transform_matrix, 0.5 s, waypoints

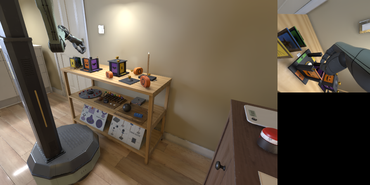R 431 303 967, 10 -54 -84, 97 24 -4, 0, tips 20 51 146, 28 68 147, 4 65 145, -13 48 80. Base. Camera -275 -1096 1185, 69 59 -42, 66 -75 3
matrix: -0.216 0.971 0.100 0.431 0.809 0.235 -0.538 0.303 -0.546 -0.036 -0.837 0.967; gripper: 0.000; thumb: 0.020 0.051 0.146; index: 0.028 0.068 0.147; middle: 0.004 0.065 0.145; ring: -0.013 0.048 0.080
base: 0.000 0.000 0.000

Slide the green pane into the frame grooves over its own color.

matrix: -0.143 0.985 0.097 0.437 0.809 0.173 -0.562 0.434 -0.570 -0.002 -0.822 0.925; gripper: 0.012; thumb: 0.020 0.041 0.148; index: 0.031 0.072 0.150; middle: 0.008 0.072 0.150; ring: -0.013 0.049 0.079
